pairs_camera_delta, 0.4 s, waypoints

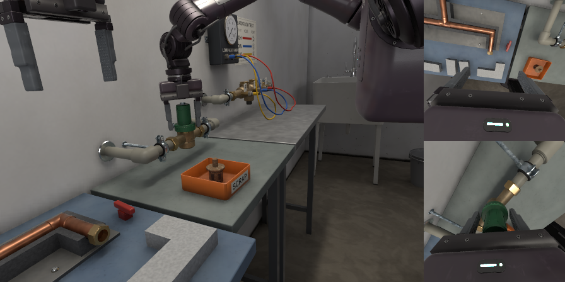R -77 -48 758, 8 95 29, 97 -14 21, 67. L -186 -88 369, 7 96 29, 43 -29 86, 110. Base. Camera 278, -7 -96 -28

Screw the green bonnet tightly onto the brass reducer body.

R: position x=+1 y=+0 z=+0 rotation rx=-2.6 ry=-36.4 rz=-10.9 | L: position x=+0 y=+0 z=+0 | base forward=+0 left=+0 turn_left=+0.0
